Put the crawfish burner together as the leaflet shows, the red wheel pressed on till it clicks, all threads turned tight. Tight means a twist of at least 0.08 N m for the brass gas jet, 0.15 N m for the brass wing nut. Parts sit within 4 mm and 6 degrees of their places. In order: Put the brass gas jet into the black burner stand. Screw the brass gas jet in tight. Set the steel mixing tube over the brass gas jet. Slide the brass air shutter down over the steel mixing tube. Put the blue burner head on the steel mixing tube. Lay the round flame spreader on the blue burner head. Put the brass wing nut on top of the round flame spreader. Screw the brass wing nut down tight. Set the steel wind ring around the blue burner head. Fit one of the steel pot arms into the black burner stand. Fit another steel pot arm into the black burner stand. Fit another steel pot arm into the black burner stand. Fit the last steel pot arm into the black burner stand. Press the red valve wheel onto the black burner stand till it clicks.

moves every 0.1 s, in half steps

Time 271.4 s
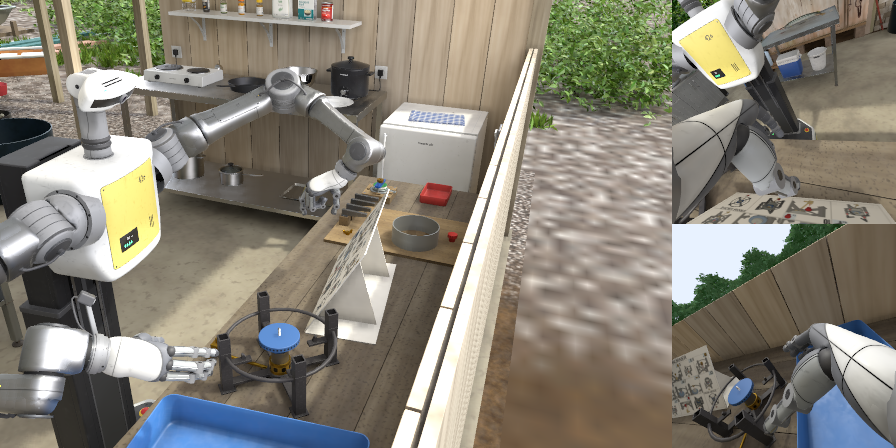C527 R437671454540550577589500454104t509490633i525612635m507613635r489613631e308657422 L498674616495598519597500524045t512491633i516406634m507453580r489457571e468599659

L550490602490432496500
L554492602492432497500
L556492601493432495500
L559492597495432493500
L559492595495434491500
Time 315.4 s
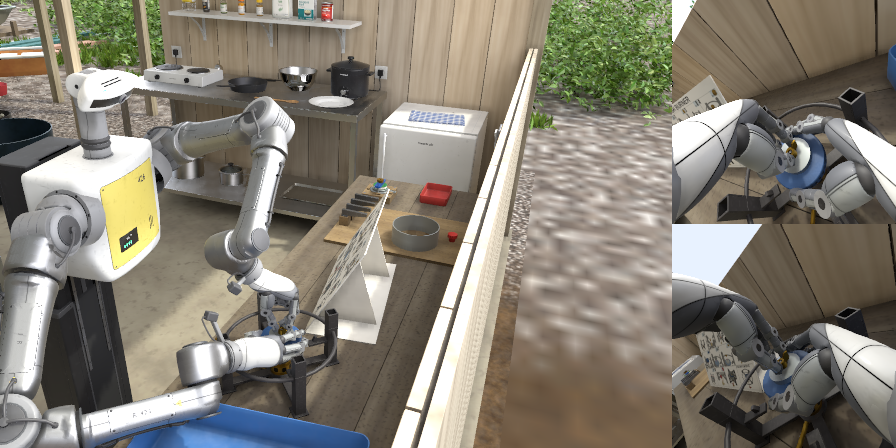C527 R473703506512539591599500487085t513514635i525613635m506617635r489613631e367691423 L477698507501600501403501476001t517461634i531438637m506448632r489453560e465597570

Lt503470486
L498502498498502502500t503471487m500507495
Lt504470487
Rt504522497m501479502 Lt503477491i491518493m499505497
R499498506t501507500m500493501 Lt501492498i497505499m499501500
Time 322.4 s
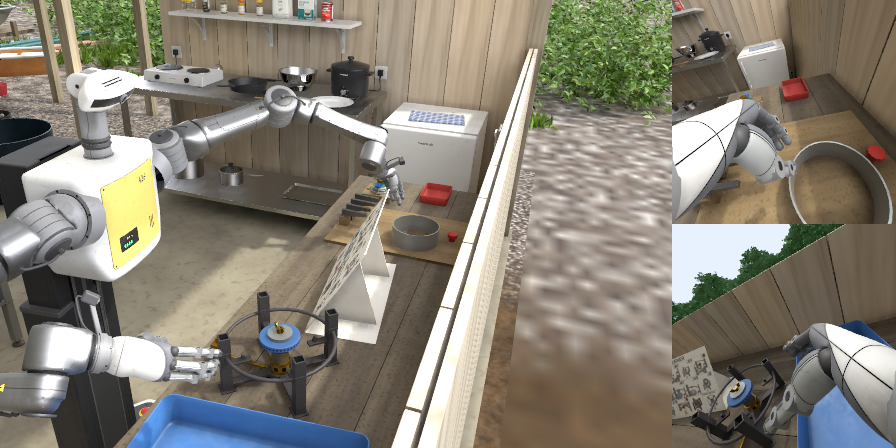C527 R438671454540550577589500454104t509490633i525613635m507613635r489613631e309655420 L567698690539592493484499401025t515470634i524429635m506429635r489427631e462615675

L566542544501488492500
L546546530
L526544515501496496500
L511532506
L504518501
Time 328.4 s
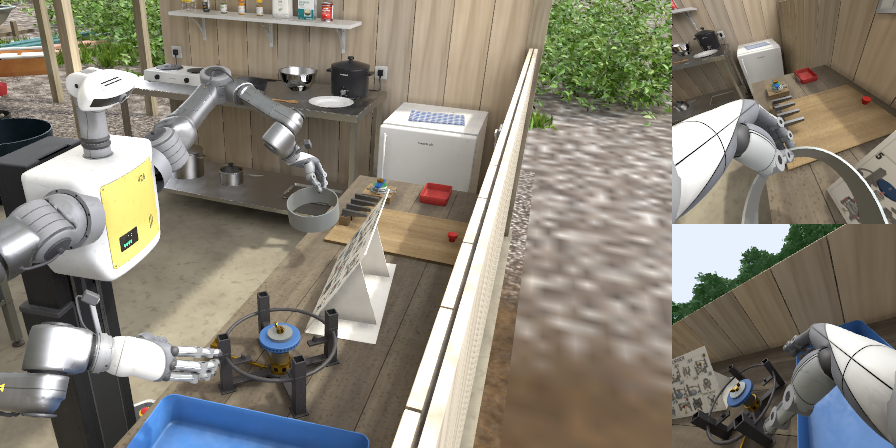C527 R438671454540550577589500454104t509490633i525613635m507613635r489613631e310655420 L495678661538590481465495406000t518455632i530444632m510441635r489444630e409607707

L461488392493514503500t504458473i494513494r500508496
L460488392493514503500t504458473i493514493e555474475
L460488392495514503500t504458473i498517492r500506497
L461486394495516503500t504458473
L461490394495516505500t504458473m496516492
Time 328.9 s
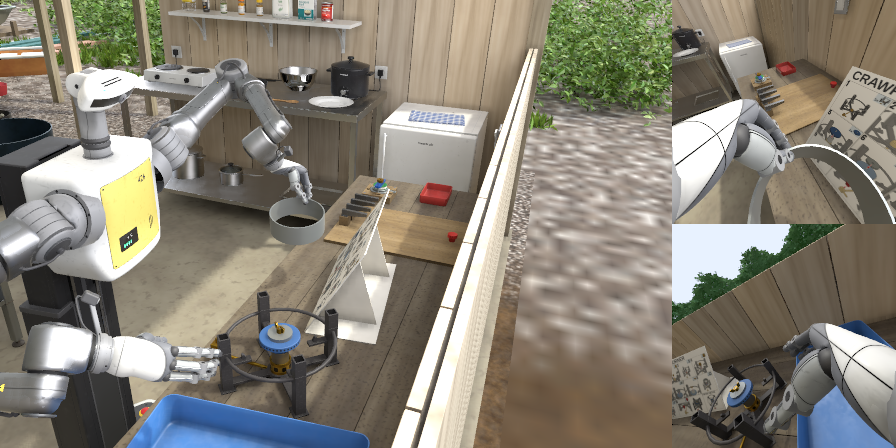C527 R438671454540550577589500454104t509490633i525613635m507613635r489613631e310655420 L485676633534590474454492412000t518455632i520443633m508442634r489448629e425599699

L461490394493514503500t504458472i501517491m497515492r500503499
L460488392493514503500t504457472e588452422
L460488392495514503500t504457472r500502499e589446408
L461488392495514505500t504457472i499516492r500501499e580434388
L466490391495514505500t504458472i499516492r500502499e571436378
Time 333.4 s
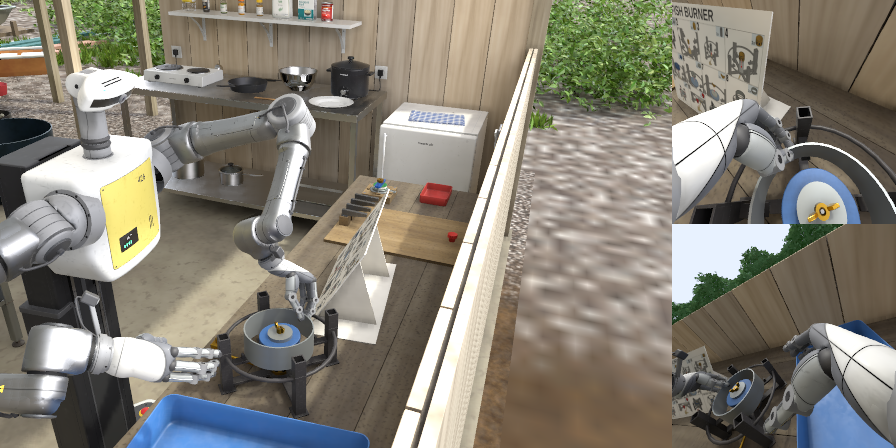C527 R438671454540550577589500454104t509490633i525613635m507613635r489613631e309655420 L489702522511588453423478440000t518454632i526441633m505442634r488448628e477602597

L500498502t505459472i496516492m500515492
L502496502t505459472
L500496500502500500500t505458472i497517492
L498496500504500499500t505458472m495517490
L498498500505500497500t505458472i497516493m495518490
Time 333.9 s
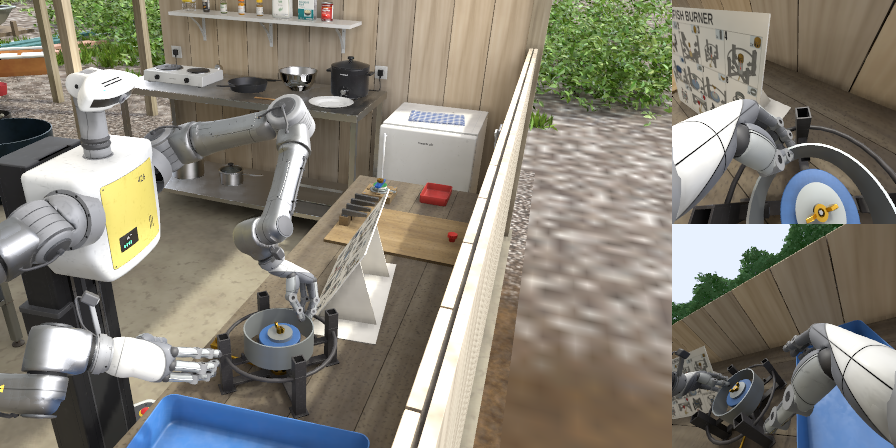C527 R438671454540550577589500454104t509490633i525613635m507613635r489613631e309655420 L489702522511589456423480440000t518454632i529442633m509442635r488448628e477602596

L496498499505500497500t506458472i494515493
L496498499t506458472i493515493m498516491
Lt506459472i494517492
Lt506459472m500515492
Lt506459472i496518491m503512494
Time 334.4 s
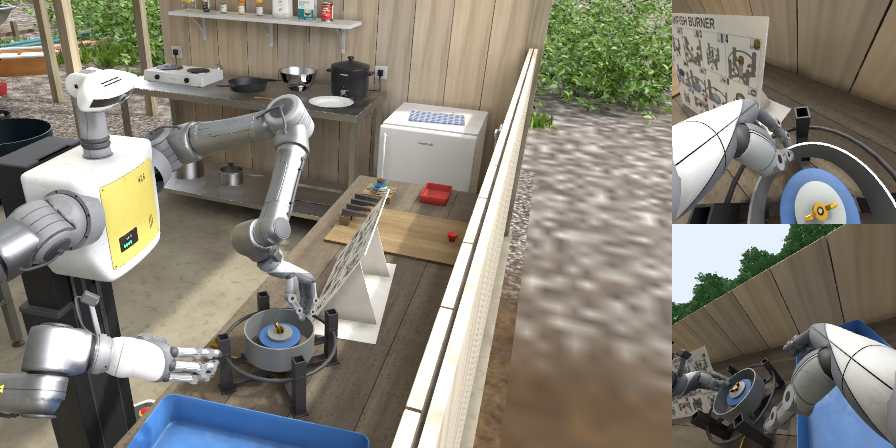C527 R438671454540550577589500454104t509490633i525613635m507613635r489613631e309655420 L489702522513590457422482440000t518454632i524440634m502443634r488449628e477602594

Lt506459472i497519491
L501500504t505459472m503513493
L503498505t505459472i502520490m501514492
L503498505t505459473m500515492
Lt505459473
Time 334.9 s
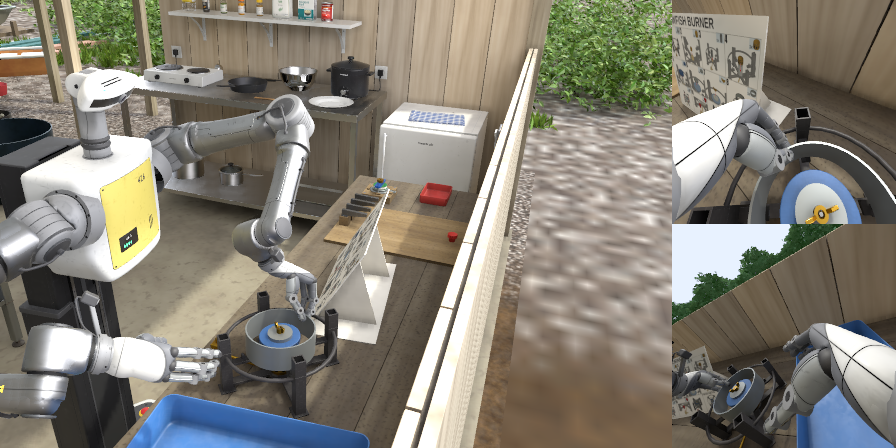C527 R438671454540550577589500454104t509490633i525613635m507613635r489613631e309655420 L490702522512590458422482440000t518454632i521441633m508441634r488449628e477602594

L499498504t505459473i501518491m498516491
Lt505459472
Lt505459473
Lt504460473i501519491m501514493
L500500502t502470483i501515493m502510495r500502499
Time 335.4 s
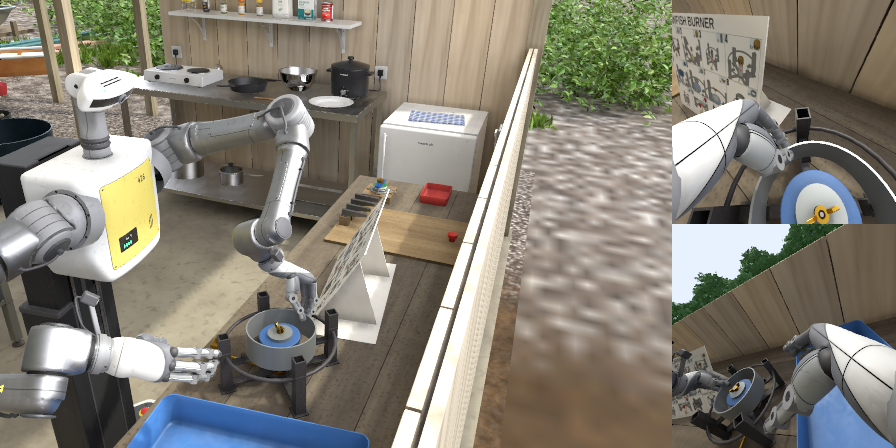C527 R438671454540550577589500454104t509490633i525613635m507613635r489613631e309655420 L489702522512590457422482440000t518454632i522441633m502443634r488449628e477602595

L500498502t500490497i500504499m501503499r500501500
Lt500501500i499500500m501499500r500499500
L500496502i499499500m500499500
L498490502t500500499i499499500m500499500r500498500
L497470504i499498500m500499500r500498500
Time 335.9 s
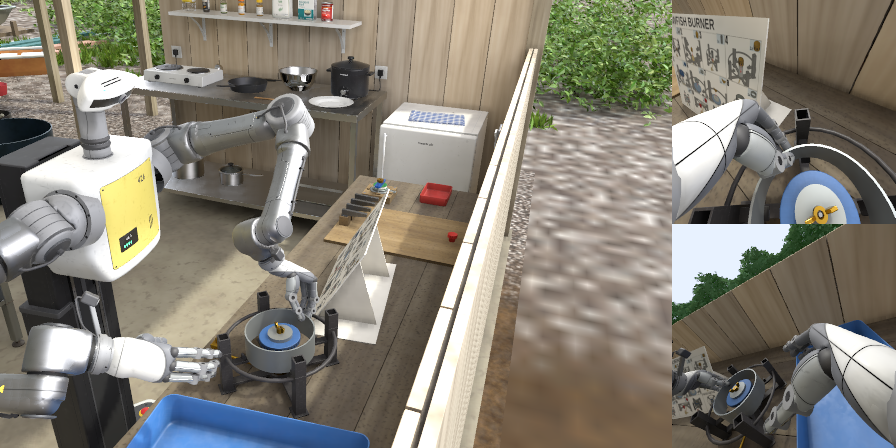C527 R438671453540550577589500454104t509490633i525613635m507613635r489613631e309655420 L490701522512590457422482440001t517458633i520439634m503441634r488448628e477602595

L497448504t500501499i500496500m499496500r500496500
L497436504t499509500i501491501m500492500r500489502
L500442502t498511502i503490502m502491501r500487502e486462512
L498464502t498509502m503493501r500491502e489476502
Li503496501r500492502
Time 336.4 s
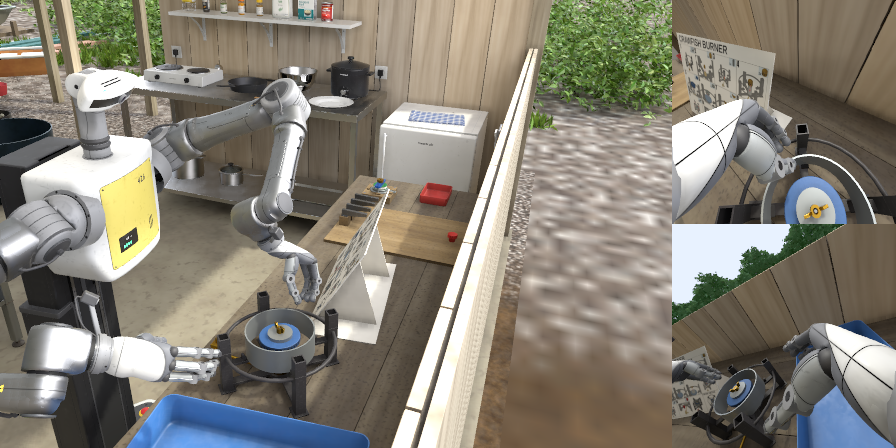C527 R438671454540550577589500454104t509490633i525613635m507613635r489613631e309655420 L489688522513590457423482439021t516467634i522429635m505431635r488434630e474593599

L500498502i502499500m502498500
Lt500501500i502501500m501499500r500496501
Lt500501500i501501500
Lt499506501i500494502m500505497r500501499
Lt497519503i498479503m499518483r500514490
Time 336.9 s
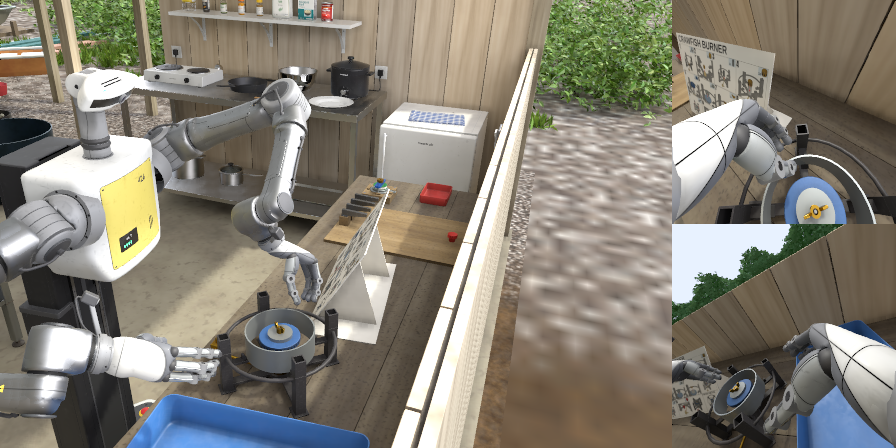C527 R438671454540550577589500454104t509490633i525613635m507613635r489613631e309655420 L490688522512590457423482439026t515471635i524425637m506433633r488431631e474593599

Lt494532501i494467500m499522465r500525472
Lt494535498i493467497m500516458r501525452
Li494479496m501504466r501512453
Lt498512497m501500482
Lm501501491r500498488
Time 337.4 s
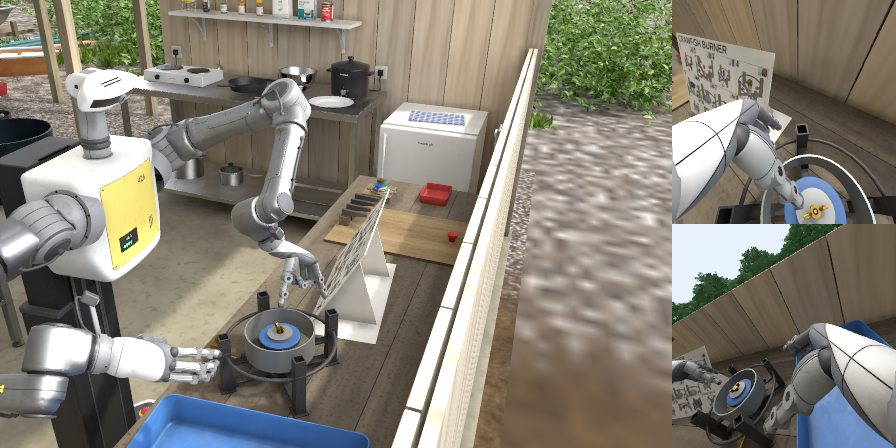C527 R438671454540550577589500454104t509490633i525613635m507613635r489613631e309655420 L490688522512590457422482439073t509509633i517388634m506452584r489457574e474593599

Lm500501496
L497494508t501496501i500502501
L496478526502498500500t501492501i500505501m500500499
L496466550502496500500t502490501i500508501
L495470580504496501500t502489500i500510500
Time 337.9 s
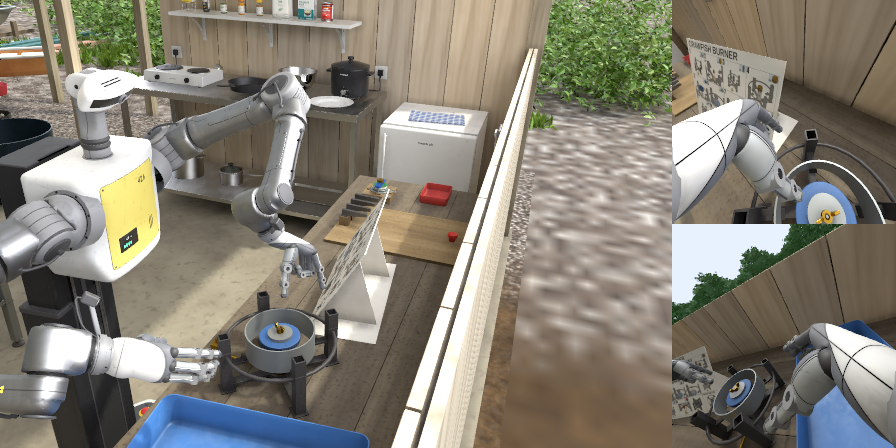C527 R438671453540550577589500454104t509490633i525613635m507613635r489613631e309655420 L489684529513590458424482438060t510501634i517395636m507453580r489457572e473590603

L492484604506494501500t502490500i500510500
L492498616506494503500t502490500i500510500
L492506616508492503500t502490500i500510500e492488582
L493508614508492503500t502490500i500511500e489490579
L493510614508492503500t502490500i500511500e486496583
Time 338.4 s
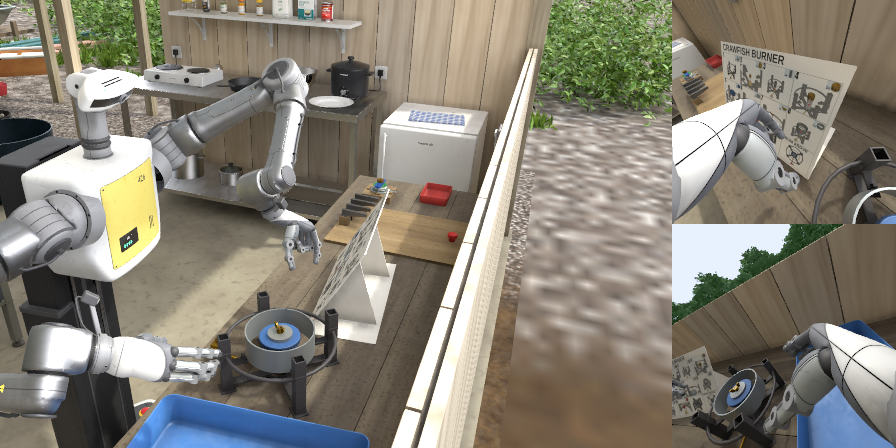C527 R438671454540550577589500454104t509490633i525613635m507613635r489613631e309655420 L488684559514592464428484433036t513485634i517412635m507453580r489457572e472585626

L492510616508494503500t502491500i500511500e481500588
L494510617508494503500t501492500i499511500e477502589
L497510615508492501500t501493500i500511500e474504591
L499512615508492501500t501493500i500507500e468508592
L501512614508492503500t501492500i500506500e460510593
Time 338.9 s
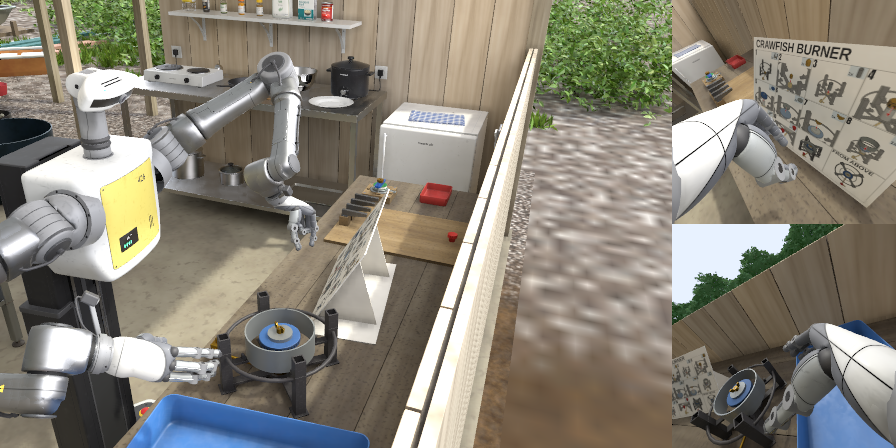C527 R438671454540550577589500454104t509490633i525613635m507613635r489613631e309655420 L488687590514595470432487428017t515473634i517427636m507453580r489457572e465586652

L503510614506492503500t500497499i500507498r500500499e452510593
L505510614506492503500t501480494i503524492m500500497r500500497
L507510613508492503500t500500501i500501500m500499500r501500500
L511510613508492503500t500498500i500500501
L515510612508492503500t501487496i502510497m500500499r500500499e434538588
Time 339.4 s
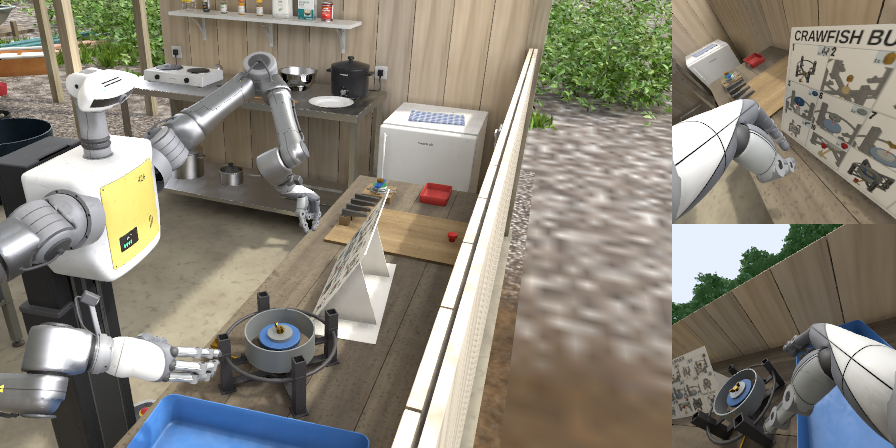C527 R438671454540550577589500454104t509490633i525613635m507613635r489613631e309655420 L490690617512596476437489423005t516466634i517436634m507452580r490457571e450591678

L515510614508492503500t499503501i499495502m500501501r500500501
L517510612506492501500i498492502
L522510611506492501500r500500501e433538560
L524510610508492503500
L526510610508492503500i500498500
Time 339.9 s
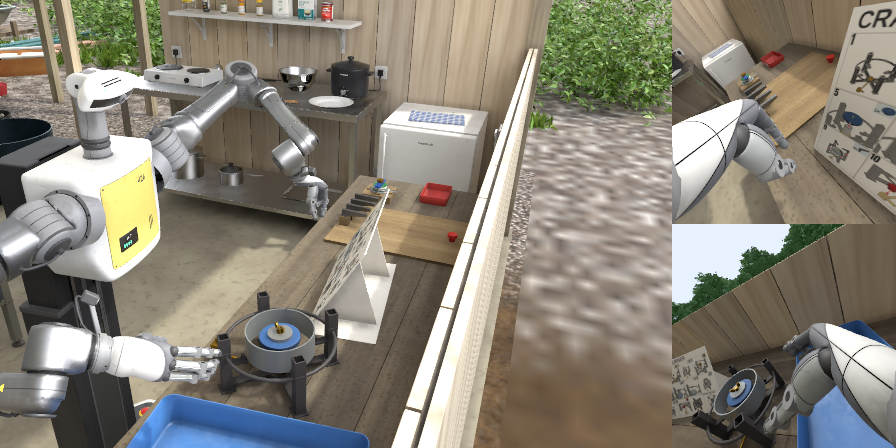C527 R438671454540550577589500454104t509490633i525613635m507613635r489613631e310655420 L497693649510598483444491418010t515468634i516431635m507453581r489457571e431601696

L528510610506492503500
L530510609506492503500
L535510607508492501500
L537510606508492501500
L539510604506492503500
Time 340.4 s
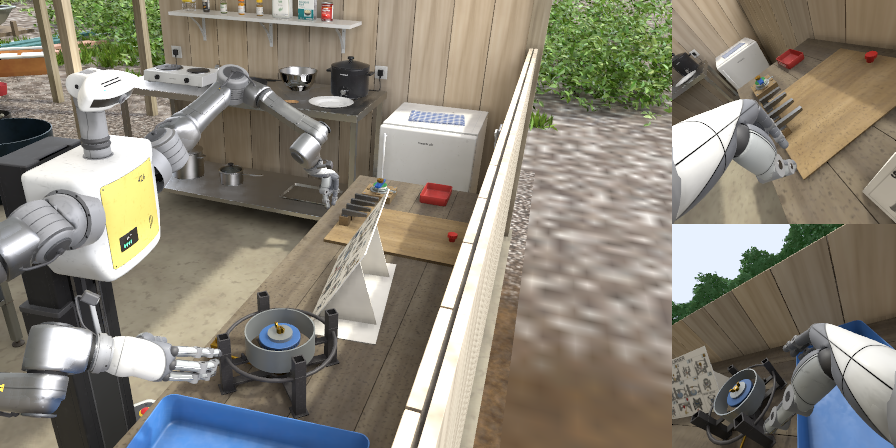C527 R438671454540550577589500454104t509490633i525613635m507613635r489613631e310655420 L507697678508599488450494414010t515469635i517431635m507453581r489457571e423605702

L541510604506492503500
L543510603506492503500
L546510601508490503500
L548508599508490503500
L550508600506492501500
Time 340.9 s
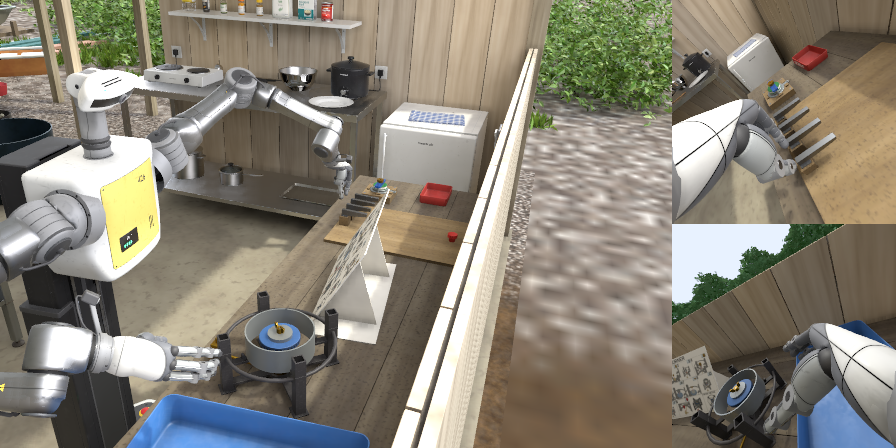C527 R438671454540550577589500454104t509490633i525613635m507613635r489613631e310655420 L519700706504600494457496410010t515469635i517431635m507453581r489457571e428607700

L552510598506492501500
L553512596506492503500e562520472
L551514592506492503500e566528469
L548516587506494501500
L542522576506494501500
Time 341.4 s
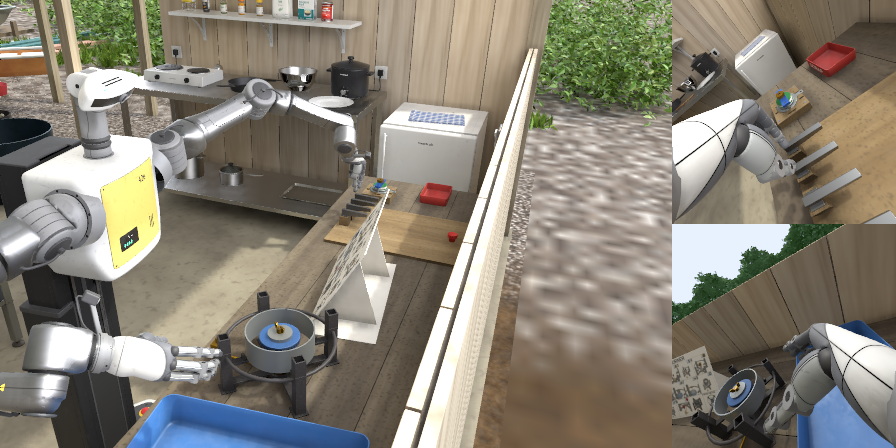C527 R438671454540550577589500454104t509490633i525613635m507613635r489613631e309655420 L532704732500600498463498407010t515469635i517431635m507453581r489457571e443614694

L533526558506494501500
L524528537
L513522516
L504512503
L498504498
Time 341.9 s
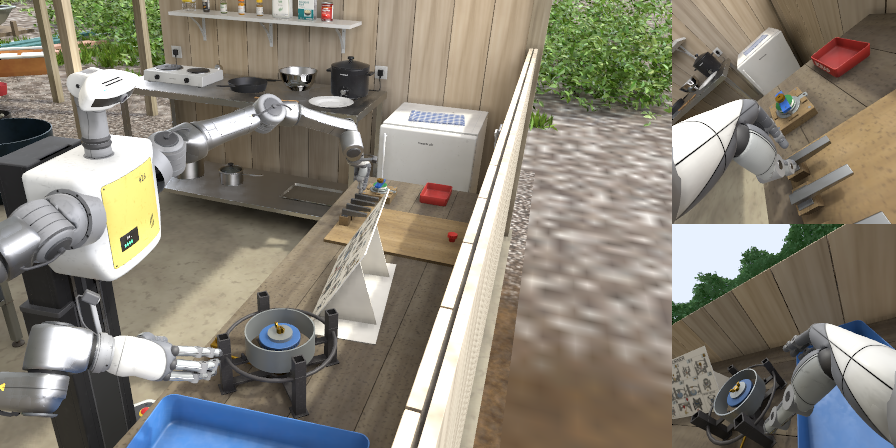C527 R438671454540550577589500454104t509490633i525613635m507613635r489613631e309655420 L536710739500600499465499406010t515469635i517431635m507453581r489457571e451625690

L498500498
hold
hold
hold
L498500498t500498500
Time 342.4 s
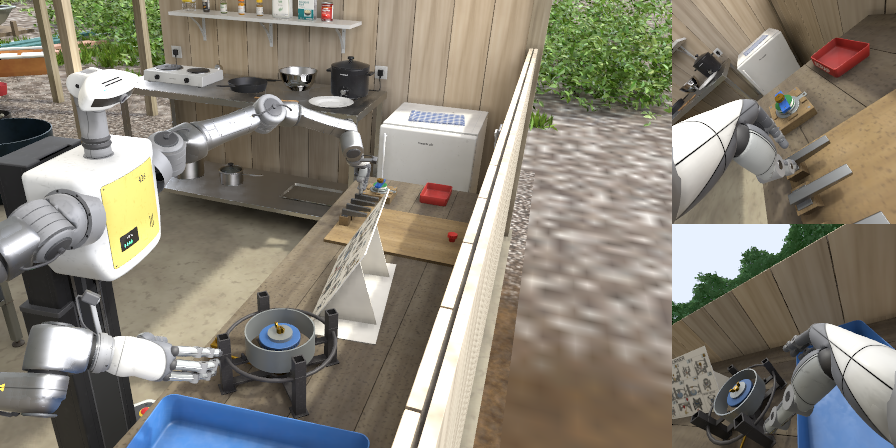C527 R438671454540550577589500454104t509490633i525613635m507613635r489613631e309655420 L537710739500600500465500406010t515469635i517431635m507453581r489457571e451625690

L501512496i500501500
L501524496t501492498i501506498m500500499r500500499
L500526498t500499500i500501500r500500501
L500522498t500496499i500503499r499500500
L498514498t501491497i501508498m500500497r500500498
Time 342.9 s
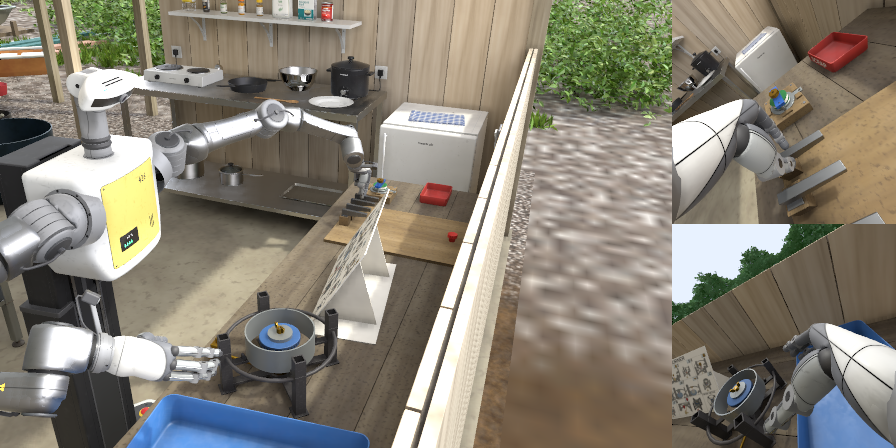C527 R438671454540550577589500454104t509490633i525613635m507613635r489613631e309655420 L537716738500600500465500406004t516464634i517434635m507453580r489457571e452629689

L498506500t501482494i502516494m500500496r500500497
L498500500t501485495i502513496r500500497
Lt499506502i499495502m500500502r500500502
Lt499507502i499494503
Lt499508502i499493502
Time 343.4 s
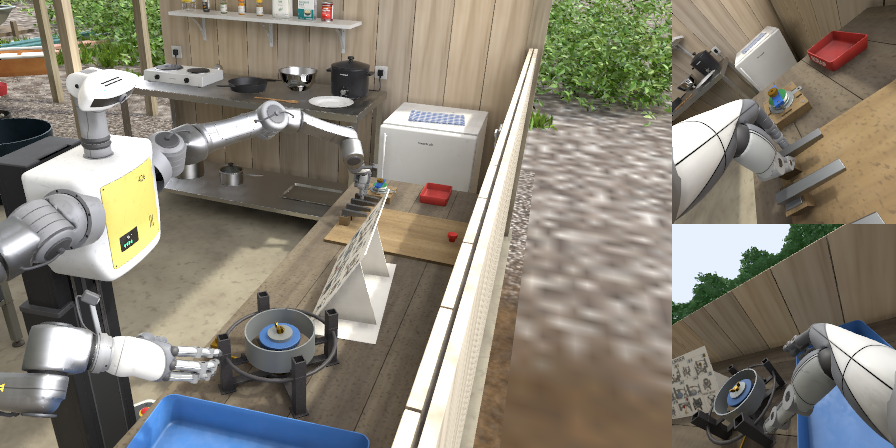C527 R438671454540550577589500454104t509490633i525613635m507613635r489613631e309655420 L537717738500600500465500406006t516466634i517433636m507453579r489457571e453630688

Lt500500501i500499501m500500502
Lt501493500i501506500
L496498499i501508499
Lt501493499i501509499
Lt500497499i500504499
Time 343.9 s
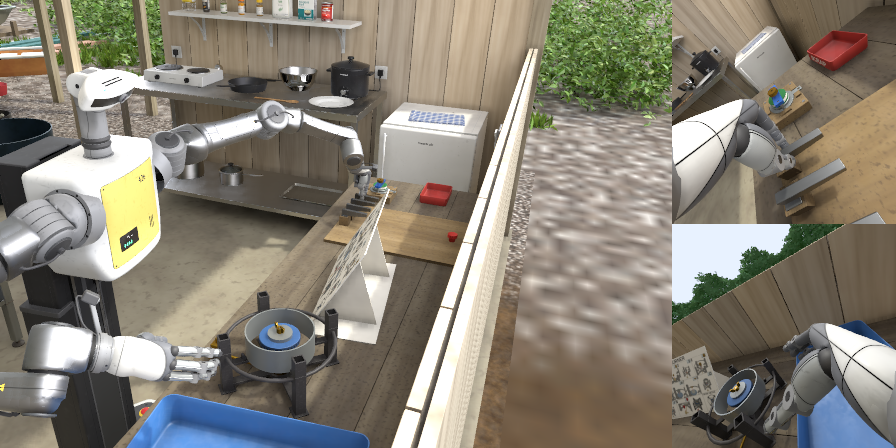C527 R438671454540550577589500454104t509490633i525613635m507613635r489613631e309655420 L537717738500600500465500406000t516462635i517437636m507453580r489456571e453630689

Lt501485495i502515495m500500498r500500499
Lt503473489i505527488m500500496r500500497
Lt504464482i507535481
L498498498t504465483m500500496r500500497
Lt504465483m500500497r500500497
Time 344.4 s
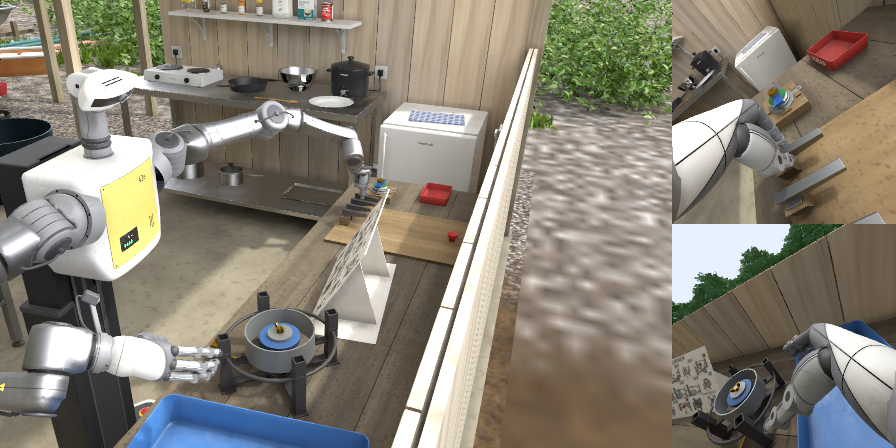C527 R438671454540550577589500454104t509490633i525613635m507613635r489613631e309655420 L537717738500600500465500406000t517460634i517439636m507453576r489456568e453630689

L498494500t504465483m500500497r500500497
L498476500t504465483m500500497r500500497
L498456498t504465483m500500497r500499497
L496440497t504465483m500500497r500499497
L495430493t504465483m500500497r500499497
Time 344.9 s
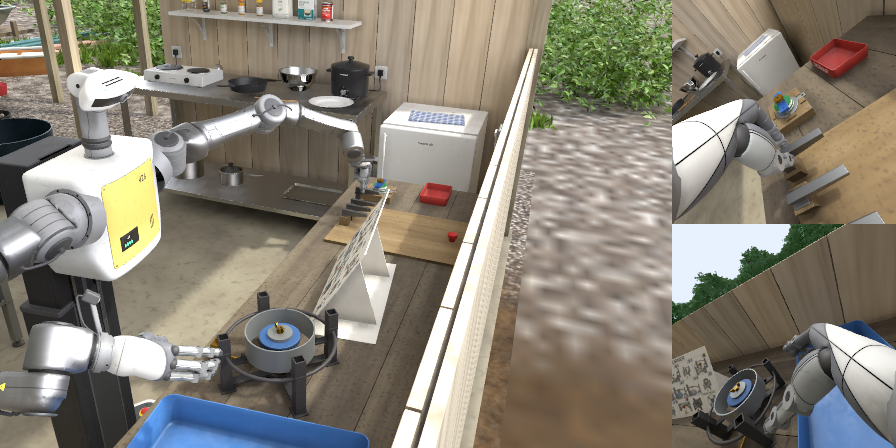C527 R438671454540550577589500454104t509490633i525613635m507613635r489613631e309655420 L537708738500600500465500406000t517460634i518438636m507453571r489455563e451625690

L488422476500504500500t504465483m500500497
L479420454500506500500t504465483m500499498r500499498
L469432430500508500500t504465483m500499498
L463450408500510500500t504465483m500499499r500498499e453442516
L460468400500512502500t504465483m500499499
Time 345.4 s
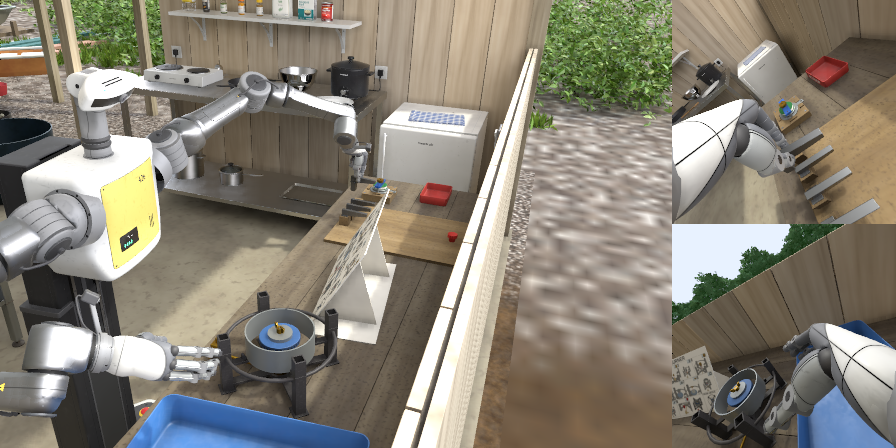C527 R438671454540550577589500454104t509490633i525613635m507613635r489613631e309655420 L531692722501600501459501409000t517460634i518439636m507452568r489454560e440609694

L459480396498512502500t504465483
L459486396498512502500t504465483
L459488396498512502500t504465483
L457488395498512502500t504465483
L457488393498512502500t504465483
